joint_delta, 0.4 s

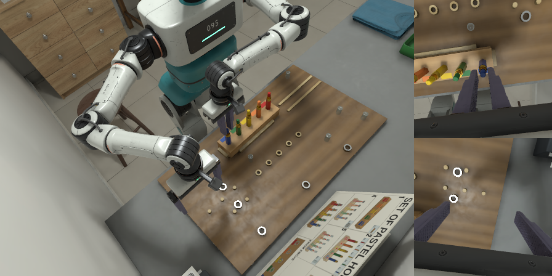R joints 91 58 -79 89 -90 102 -152, 494 -358 174, 0 0 -100, 6 -100 0, 128. L joints 96 -12 -87 79 95 -93 95, 360 -144 155, 0 0 -100, 6 -100 0, 20. Torso joints 339. Base. Camera 809 -448 970, -48 24 -84, 62 77 -14

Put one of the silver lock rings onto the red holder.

L513571509509506479462520 B500500500
